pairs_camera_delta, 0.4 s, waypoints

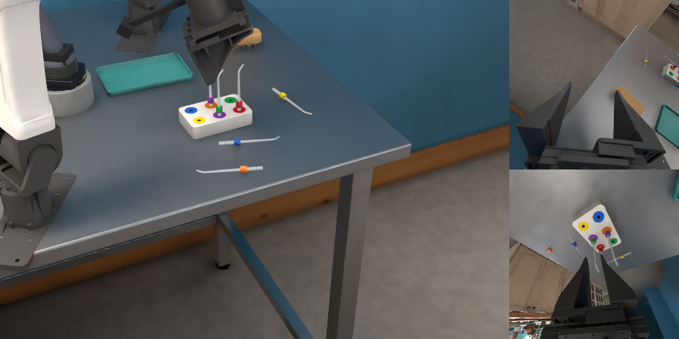R -73 -149 1115, 34 73 59, -12 -59 80, 23. L 20 -402 1419, 62 79 -6, -61 43 -67, 75. Camera 644, 0 -80 -60

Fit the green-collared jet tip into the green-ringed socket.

R: position x=+15 y=+14 z=+13 rotation rx=+0.2 ry=-0.4 rz=+0.2 | L: position x=+0 y=+0 z=+0
